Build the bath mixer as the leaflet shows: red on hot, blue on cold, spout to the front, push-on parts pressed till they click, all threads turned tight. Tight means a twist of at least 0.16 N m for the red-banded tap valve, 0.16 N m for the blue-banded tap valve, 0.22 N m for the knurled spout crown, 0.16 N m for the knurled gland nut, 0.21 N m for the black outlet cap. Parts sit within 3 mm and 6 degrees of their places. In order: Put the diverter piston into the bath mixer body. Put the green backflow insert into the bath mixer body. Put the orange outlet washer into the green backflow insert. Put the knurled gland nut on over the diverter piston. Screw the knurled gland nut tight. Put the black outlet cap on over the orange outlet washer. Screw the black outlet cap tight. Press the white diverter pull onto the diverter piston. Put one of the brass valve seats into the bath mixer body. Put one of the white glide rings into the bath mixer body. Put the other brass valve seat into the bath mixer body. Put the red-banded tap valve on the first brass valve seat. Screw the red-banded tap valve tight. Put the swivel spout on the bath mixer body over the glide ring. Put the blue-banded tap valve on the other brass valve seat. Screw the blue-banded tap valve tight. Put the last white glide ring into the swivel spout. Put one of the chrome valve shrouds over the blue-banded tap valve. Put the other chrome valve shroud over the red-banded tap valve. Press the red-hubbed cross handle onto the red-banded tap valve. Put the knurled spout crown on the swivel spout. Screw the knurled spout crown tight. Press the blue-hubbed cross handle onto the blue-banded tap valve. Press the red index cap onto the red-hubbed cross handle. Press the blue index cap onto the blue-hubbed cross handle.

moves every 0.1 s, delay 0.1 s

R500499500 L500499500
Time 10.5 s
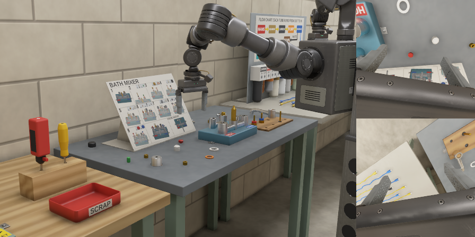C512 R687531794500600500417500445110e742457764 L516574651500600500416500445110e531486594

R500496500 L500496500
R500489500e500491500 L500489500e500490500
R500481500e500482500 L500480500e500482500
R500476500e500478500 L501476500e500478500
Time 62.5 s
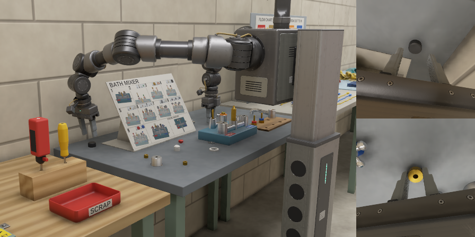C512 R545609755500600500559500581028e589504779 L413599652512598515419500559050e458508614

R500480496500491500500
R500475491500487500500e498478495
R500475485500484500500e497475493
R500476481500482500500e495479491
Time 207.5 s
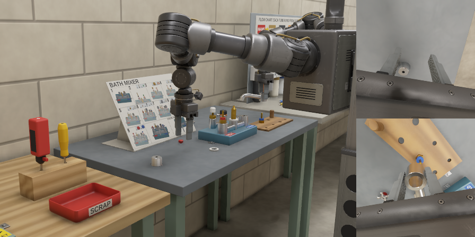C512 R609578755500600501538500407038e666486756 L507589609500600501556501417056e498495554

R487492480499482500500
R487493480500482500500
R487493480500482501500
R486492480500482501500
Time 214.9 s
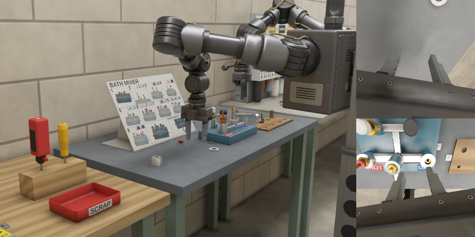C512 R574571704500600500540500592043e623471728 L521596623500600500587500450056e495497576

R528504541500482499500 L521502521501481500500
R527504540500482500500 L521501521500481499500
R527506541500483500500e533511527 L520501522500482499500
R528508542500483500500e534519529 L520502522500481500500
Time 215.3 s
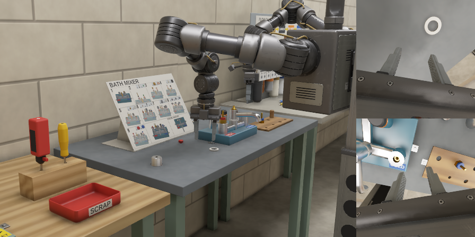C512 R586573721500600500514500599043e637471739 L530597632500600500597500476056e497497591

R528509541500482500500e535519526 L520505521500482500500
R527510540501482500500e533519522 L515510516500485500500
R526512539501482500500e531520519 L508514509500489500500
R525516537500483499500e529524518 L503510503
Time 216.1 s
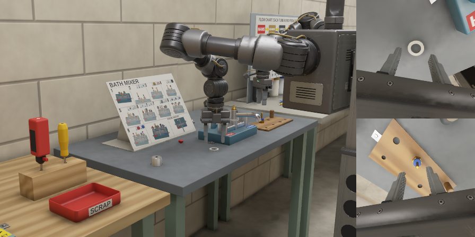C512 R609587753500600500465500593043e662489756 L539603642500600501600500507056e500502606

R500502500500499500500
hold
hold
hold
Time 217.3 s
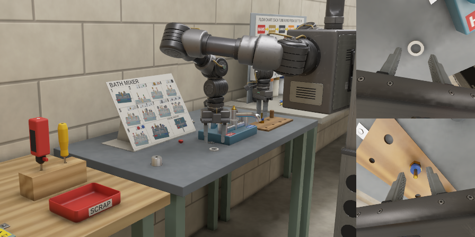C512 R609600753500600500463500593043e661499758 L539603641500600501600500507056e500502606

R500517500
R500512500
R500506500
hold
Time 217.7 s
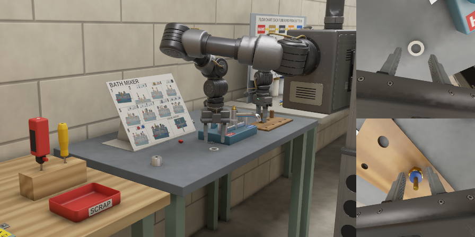C512 R609608753500600500463500593043e660505758 L539603642500600501600500507056e500502606

hold
R500499500500500500473
hold
hold
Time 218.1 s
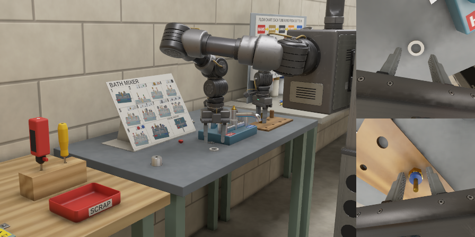C512 R609608753500600500463500593043e660505758 L539603641500600501600500507056e500502606

hold
hold
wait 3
R500489499500498500500
R499479496500495500500
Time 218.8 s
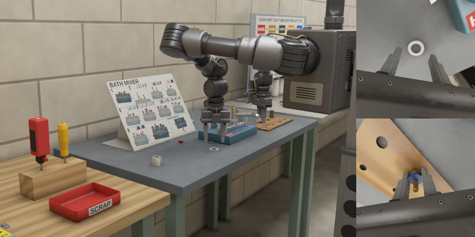C512 R609608753500600500463500593024e660505758 L539603641500600501600500507056e500502606

R494473490500490500500
R489473483500485500500
R485475478500483500500
R483478475500482500500
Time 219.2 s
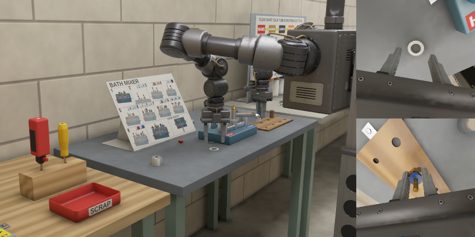C512 R605597748500600500447500585024e657496756 L539603641500600501600500507056e500502606

R483481474500482500500e480483490
R483483474500483500500
R483484473500483499500
R482485472499483499500
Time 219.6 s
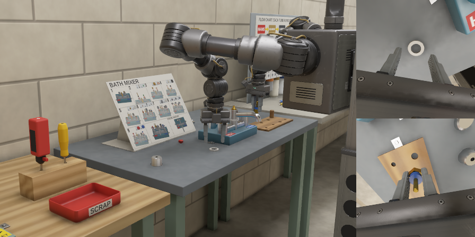C512 R599591738500600501429499570024e650491753 L539603641500600501600500507056e500502606

R481487472499483500500
R482488472500483500500
R481488472500482500500
R481489471500482500500
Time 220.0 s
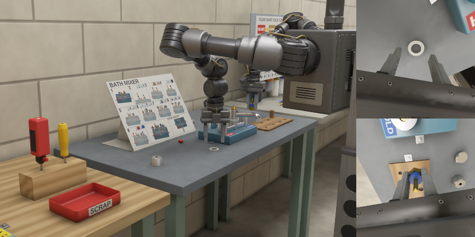C512 R591585726500600500413500549024e640487748 L539603641500600501600500507056e500502606

R481491470500483500500
R481493471499484501500e477492481
R483497474499484501500
R486502479500486500500
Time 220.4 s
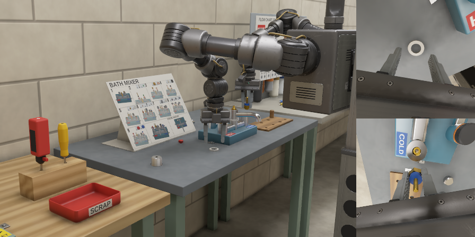C512 R582582714500600500403500525024e629483740 L539603641500600501600500507056e500502606

R492507487500491500500
R497510496
R500507500
R501502501
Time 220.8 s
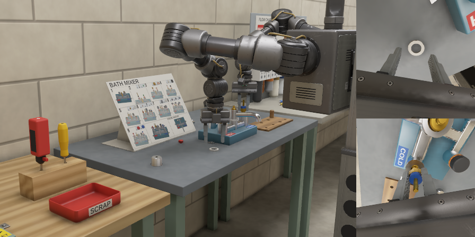C512 R578585708500600500401500511024e623485736 L539603641500600501600500507056e500502606

hold
hold
R500499499
R500500499
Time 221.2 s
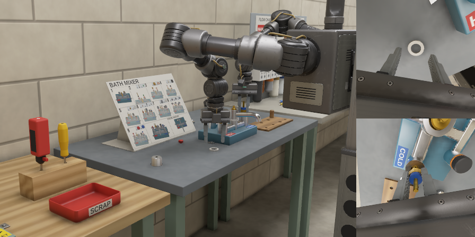C512 R578585708500600500401500511024e623486737 L539603641500600501600500507056e500502606

R501501499
R501502499
R501504499
R500504499
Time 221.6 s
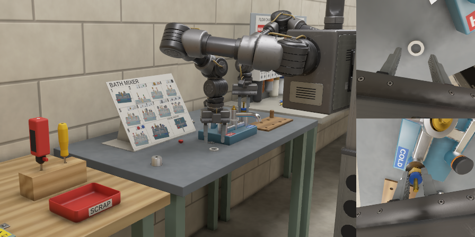C512 R578586708500600500401500511024e623486737 L539603641500600501600500507056e500502606

R500503500
R500502500
R500501500
R500499500
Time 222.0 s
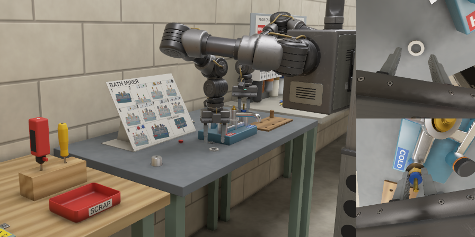C512 R578588707500600500401500511024e623488737 L539603641500600501600500507056e500502606

hold
hold
hold
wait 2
R500499500500511500500
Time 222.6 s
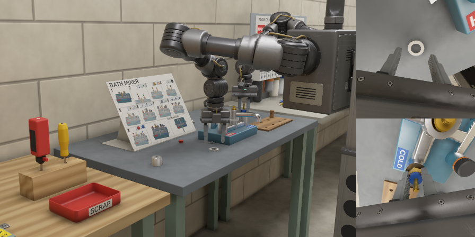C512 R578588707500600500401500511024e623488737 L539603641500600501600500507056e500502606

R500500500500531500500
R500500500500544500500
R500500500500548500500
R500500500500550500500
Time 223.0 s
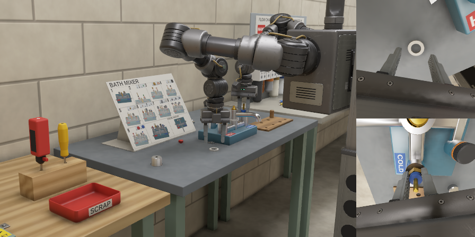C512 R578588707500600500417500555024e623491738 L539603641500600501600500507056e500502606

R500500500500550500500
R501500500500549500500
R501500500500549500500
R501501500500549500500
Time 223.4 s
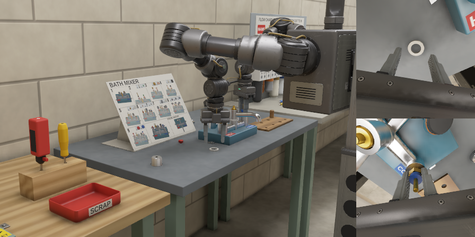C512 R578588708500600500467500594024e624494740 L539603641500600501600500507056e500502606

R501500500500549500500
R501500500500549500500
R501500499500550500500
R501500499500550500500
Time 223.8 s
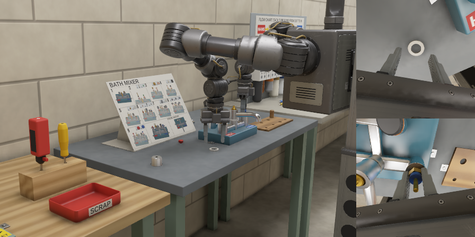C512 R578588708500600500547500588024e624499741 L539603641500600501600500507056e500502606

R501501499500549500500
R501501499500549500500
R501500499500549500500
R501500499500549500500
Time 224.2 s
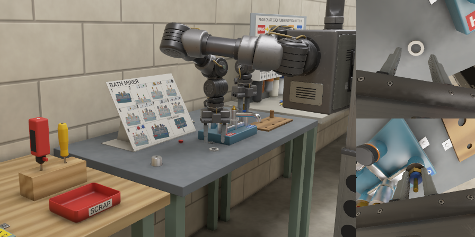C512 R578588708500600500594500533024e625503742 L539603641500600501600500507056e500502606

R501500499500549500500
R501501499500549500500
R501500499500549500500
R500500498500549500500
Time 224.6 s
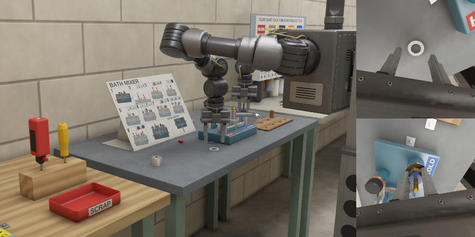C512 R578588708500600500595500470024e625506743 L539603641500600501600500507056e500502606

R500501498500550500500
R500501498500549500500
R500500499500548500500
R500500499500549500500
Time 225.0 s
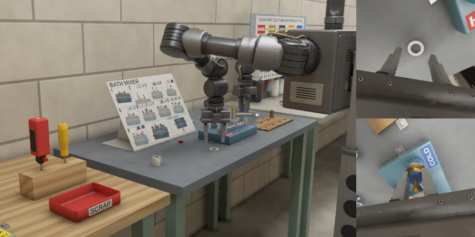C512 R578588708500600500550500414024e625509743 L539603641500600501600500507056e500502606

R500500499500549500500
R500500499500549500500
R500500499500543500500
R500500499500525500500
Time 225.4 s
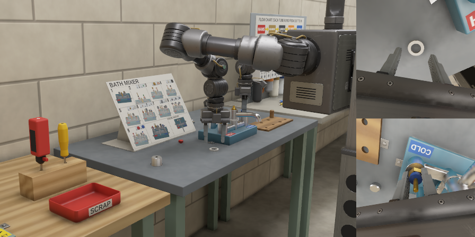C512 R578588708500600500479500402024e625509743 L539603641500600501600500507056e500502606

hold
hold
R500499500500500500514
hold
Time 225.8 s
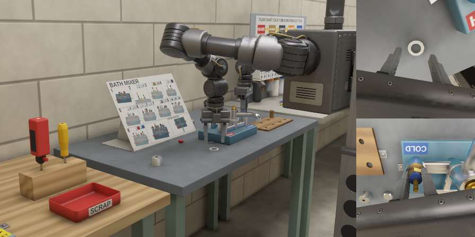C512 R578588708500600500458500409024e625509743 L539603641500600501600500507056e500502606

hold
hold
R500499500500499500500
R500499499500483500500e499484498
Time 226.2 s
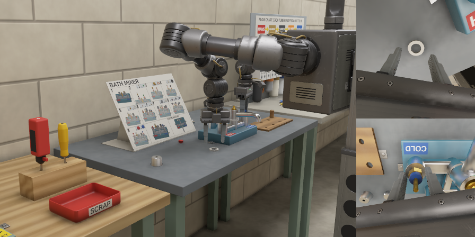C512 R578589708500600500458500409038e625509743 L539603641500600501600500507056e500502606

R500500499500462500500e497468494
R500499500500450500500e497470493
R500499500500447500500
R500499500500446500500
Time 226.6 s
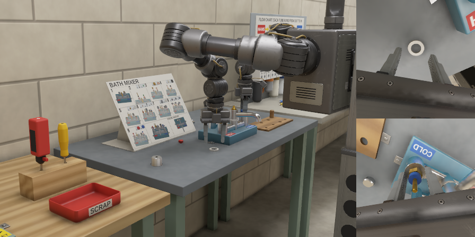C512 R578589707500600500514500401038e624499741 L539603641500600501600500507056e500502606

R500499501500446500500
R500498500500447500500e499490497
R500498499500446500500
R500498499500447500500
